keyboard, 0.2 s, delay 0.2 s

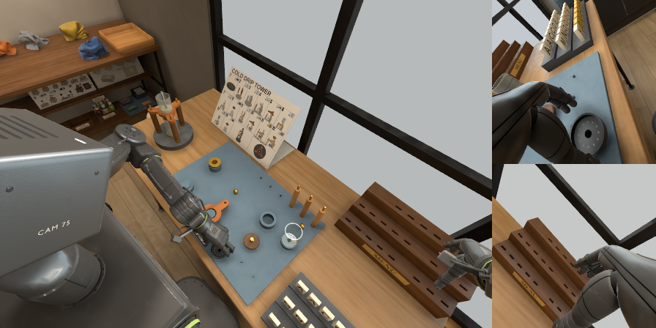R 427 485 128, 0 100 0, 66 0 75, 81, tips 13 -10 103, 18 89 104, 3 90 105, -11 90 102, -24 88 86. L -71 769 252, 0 100 -1, -92 0 40, 71, tips 13 2 104, 20 -81 105, 5 -81 106, -8 -34 55, -18 -33 50. Base. Camera 820, 2 78 62, 100 -3 0

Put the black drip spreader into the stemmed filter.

L> d2 f12 w1
